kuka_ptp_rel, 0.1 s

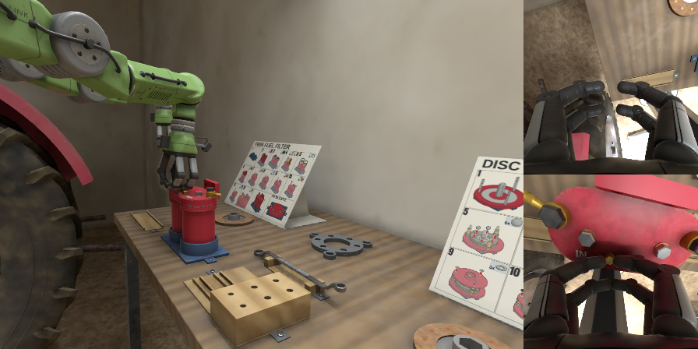R joints -32 -5 76 19 142 120 -109, 438 46 955, -14 -2 -99, 18 -98 0, 7, tips 18 -13 130, 18 11 131, -18 6 129, -18 -6 129. L joints 30 17 48 43 53 -138 99, 529 458 1032, 0 0 -100, -24 -97 0, 15, tips 19 15 131, 18 -16 131, -18 -15 131, -18 16 131. Torso joints 842. Base. Camera 195 -734 1109, 54 83 -14, 84 -54 2

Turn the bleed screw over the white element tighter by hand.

R: PTP_REL {A1 0.19, A2 -0.31, A3 -0.59, A4 1.41, A5 0.49, A6 0.29, A7 5.21}
R: GRIP(0.0)
L: GRIP(15.1)
